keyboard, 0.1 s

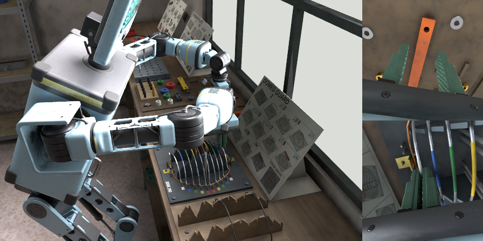R 123 793 1106, 2 100 0, -97 2 -24, 3. L 142 796 1441, 0 100 0, -23 0 97, 40. Base. Camera 868, -2 52 85, 100 4 0

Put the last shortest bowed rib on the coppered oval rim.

R> f4 l1 x3
